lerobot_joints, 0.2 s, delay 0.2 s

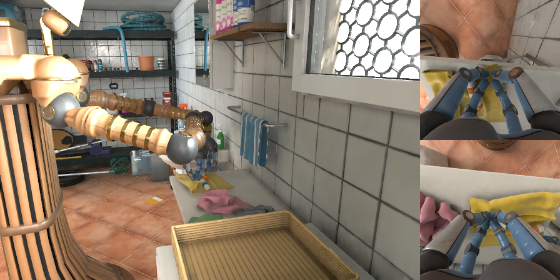R joints 34 74 -91 109 75 -94 29, 609 -54 68, 0 0 -100, 68 73 0, 2, tips 0 -11 179, 9 0 178, -1 11 178, -13 3 180. L joints 35 76 -92 91 76 -88 -77, 726 136 35, -1 1 -100, 68 73 0, 15, tips 0 17 179, 17 0 179, 0 -17 179, -17 0 179. Torso joints 280. Base. Camera 264 -1393 611, 29 92 -25, 95 -31 -1
{"right_j1.pos": 33.7, "right_j2.pos": 74.4, "right_j3.pos": -91.4, "right_j4.pos": 109.4, "right_j5.pos": 74.7, "right_j6.pos": -93.6, "right_j7.pos": 28.6, "right_grip.pos": 1, "right_thumb_x.pos": 0.0, "right_thumb_y.pos": -10.5, "right_thumb_z.pos": 178.7, "right_index_x.pos": 8.8, "right_index_y.pos": 0.4, "right_index_z.pos": 178.3, "right_middle_x.pos": -1.0, "right_middle_y.pos": 11.4, "right_middle_z.pos": 178.0, "right_ring_x.pos": -12.7, "right_ring_y.pos": 2.8, "right_ring_z.pos": 179.6, "left_j1.pos": 34.9, "left_j2.pos": 75.7, "left_j3.pos": -92.1, "left_j4.pos": 90.5, "left_j5.pos": 75.5, "left_j6.pos": -88.4, "left_j7.pos": -77.0, "left_grip.pos": 7, "left_thumb_x.pos": 0.0, "left_thumb_y.pos": 17.0, "left_thumb_z.pos": 178.7, "left_index_x.pos": 16.9, "left_index_y.pos": 0.2, "left_index_z.pos": 178.7, "left_middle_x.pos": 0.0, "left_middle_y.pos": -17.1, "left_middle_z.pos": 179.0, "left_ring_x.pos": -17.1, "left_ring_y.pos": -0.1, "left_ring_z.pos": 179.1, "t1.pos": 280.1, "forward.pos": 0.0, "left.pos": 0.0, "turn_left.pos": 0.0}

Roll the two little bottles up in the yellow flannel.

{"right_j1.pos": 33.7, "right_j2.pos": 74.4, "right_j3.pos": -91.4, "right_j4.pos": 109.4, "right_j5.pos": 74.6, "right_j6.pos": -93.6, "right_j7.pos": 28.5, "right_grip.pos": 0, "right_thumb_x.pos": 0.0, "right_thumb_y.pos": 4.4, "right_thumb_z.pos": 169.5, "right_index_x.pos": -12.7, "right_index_y.pos": -0.2, "right_index_z.pos": 163.9, "right_middle_x.pos": 0.0, "right_middle_y.pos": -9.5, "right_middle_z.pos": 164.8, "right_ring_x.pos": 11.3, "right_ring_y.pos": 0.1, "right_ring_z.pos": 164.8, "left_j1.pos": 34.9, "left_j2.pos": 74.8, "left_j3.pos": -92.7, "left_j4.pos": 90.2, "left_j5.pos": 74.6, "left_j6.pos": -87.6, "left_j7.pos": -77.2, "left_grip.pos": 7, "left_thumb_x.pos": 0.0, "left_thumb_y.pos": 17.8, "left_thumb_z.pos": 178.7, "left_index_x.pos": 16.7, "left_index_y.pos": 0.3, "left_index_z.pos": 178.7, "left_middle_x.pos": 0.1, "left_middle_y.pos": -17.0, "left_middle_z.pos": 179.0, "left_ring_x.pos": -17.0, "left_ring_y.pos": -0.1, "left_ring_z.pos": 179.1, "t1.pos": 280.3, "forward.pos": 0.0, "left.pos": 0.0, "turn_left.pos": 0.0}
